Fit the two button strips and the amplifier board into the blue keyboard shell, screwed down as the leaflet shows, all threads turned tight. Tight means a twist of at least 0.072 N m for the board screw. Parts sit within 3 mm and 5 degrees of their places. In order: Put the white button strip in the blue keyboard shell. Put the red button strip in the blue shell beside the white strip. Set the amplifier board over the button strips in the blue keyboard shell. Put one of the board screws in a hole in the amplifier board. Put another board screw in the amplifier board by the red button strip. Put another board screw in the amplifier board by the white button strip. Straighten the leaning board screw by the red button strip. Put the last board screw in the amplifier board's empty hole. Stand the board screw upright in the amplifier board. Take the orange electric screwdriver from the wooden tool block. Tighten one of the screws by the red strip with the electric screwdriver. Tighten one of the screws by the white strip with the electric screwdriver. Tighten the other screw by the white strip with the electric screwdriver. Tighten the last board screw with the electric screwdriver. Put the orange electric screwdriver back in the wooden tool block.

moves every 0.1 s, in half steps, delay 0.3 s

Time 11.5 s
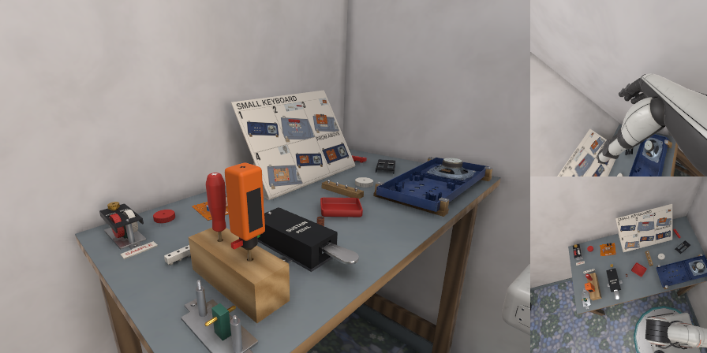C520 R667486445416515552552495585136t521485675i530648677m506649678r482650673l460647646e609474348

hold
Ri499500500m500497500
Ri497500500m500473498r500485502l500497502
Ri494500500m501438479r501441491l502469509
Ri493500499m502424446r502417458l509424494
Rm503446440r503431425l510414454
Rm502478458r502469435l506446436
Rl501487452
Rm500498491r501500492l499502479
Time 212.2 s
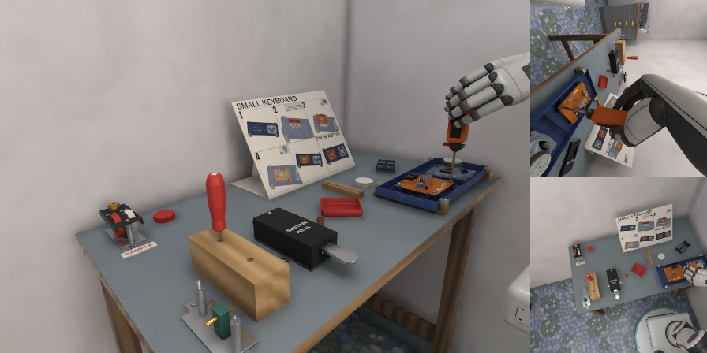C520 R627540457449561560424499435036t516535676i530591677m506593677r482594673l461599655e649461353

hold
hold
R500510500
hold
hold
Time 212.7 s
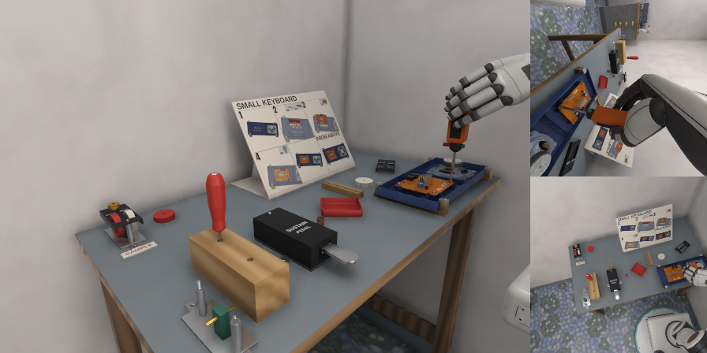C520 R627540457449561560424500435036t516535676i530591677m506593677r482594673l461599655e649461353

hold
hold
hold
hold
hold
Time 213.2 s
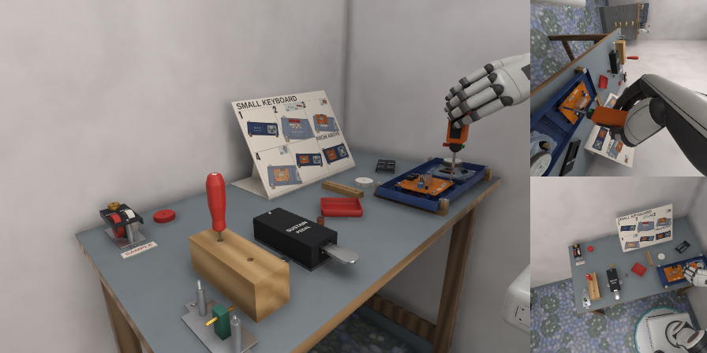C520 R626540457449561560424500435036t516535676i530591677m506593677r482594673l461599655e649461353

hold
hold
hold
R502508500
hold
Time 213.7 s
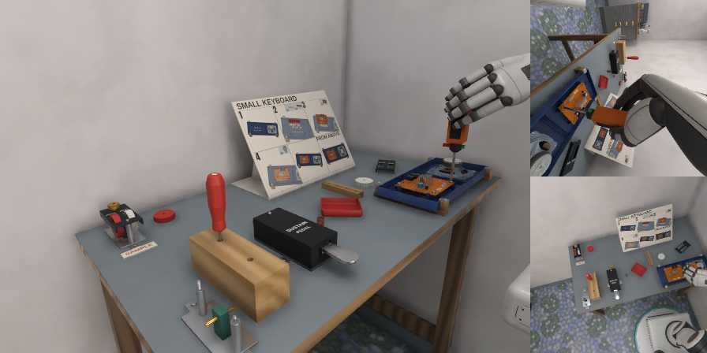C520 R626540457449561560424500435036t516535676i530591677m506593677r482594673l461599655e649461353

R500508500
hold
hold
R500508500
hold
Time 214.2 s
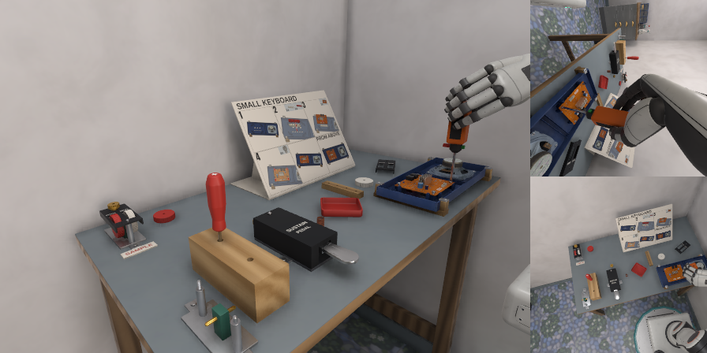C520 R627541457449561560424500435036t516535676i530591677m506593677r483594673l461599655e650461353

R500508500
R500510500
hold
hold
hold
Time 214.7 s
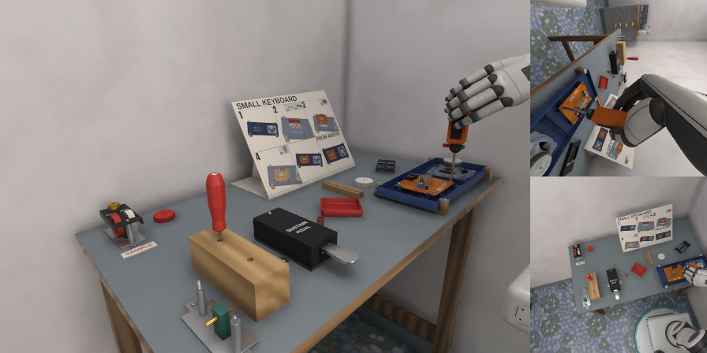C520 R626541457448561559425499434036t513532677i530588676m506592676r483593672l461599655e650461354

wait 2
R502502500500500498500
R504496501500494498500
R507496503502486498500
R507496503502478500500
R507496503500472500500
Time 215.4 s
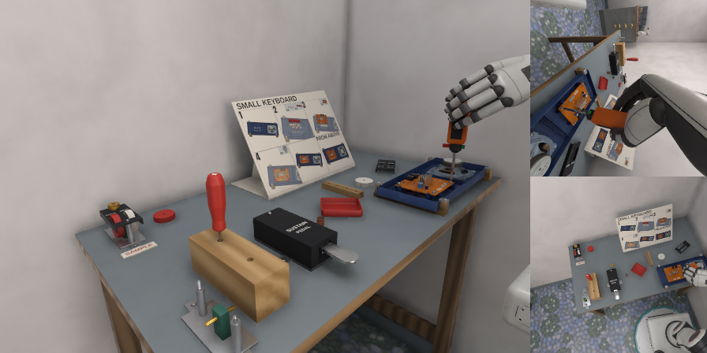C520 R626541457447562558426499433036t513533677i530589676m506592676r483593672l461599655e651461356

R505496505500472500500
R501496504500482500500
R498492500
R500486498
R500482498502500500500
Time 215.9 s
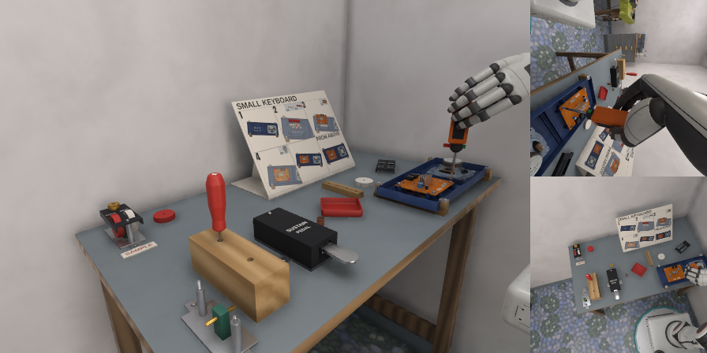C520 R627540457435562544444499417036t516534676i530591677m506593677r483593673l461599655e655460368

R488480490500496500500
R472476476500490500500
R454476460500484500500
R440480448500478500500
R437488445500476502500
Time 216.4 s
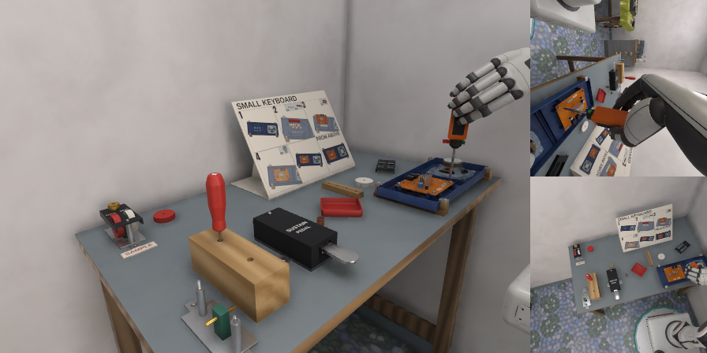C520 R625536456434562542446499416036t516534676i530591677m506593677r483593673l461599655e654460365

R442496448500478502500
R456500460498482502500
R468504472498488502500
R486508486
R497508494
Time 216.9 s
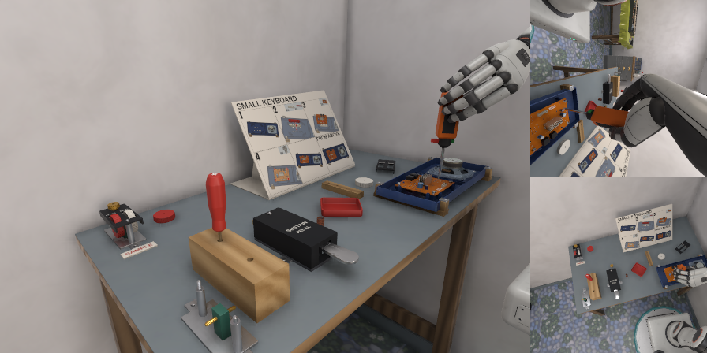C520 R610533442427562530462501407036t516534676i530591677m506593677r483593673l461599655e653461357

R502508500500498500500
R500508502
R500504500
hold
hold
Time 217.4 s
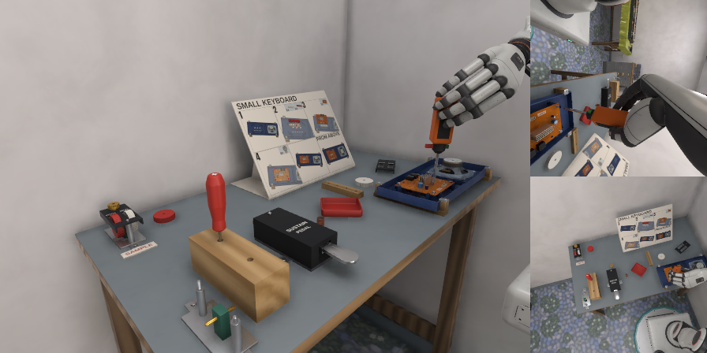C520 R607536439426562527466500406036t516534676i530591677m506593677r483593673l461599655e653460357

hold
R502498500498502500500
R502498502498504498500
R502500502
R500502500
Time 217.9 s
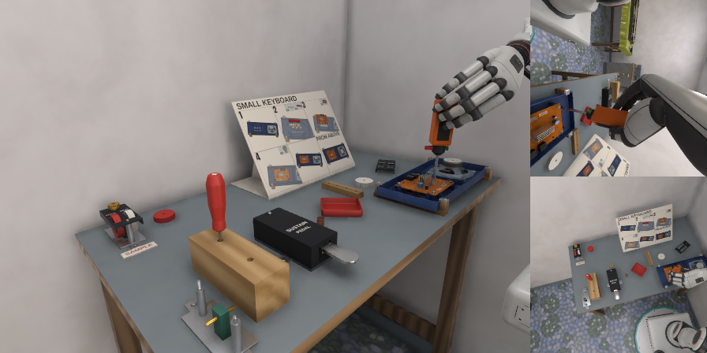C520 R607536439426562527466499406036t516534676i530591677m506593677r483593673l461599655e653460357

R500506498
R502510498
R502512500
R502512502
R500512500
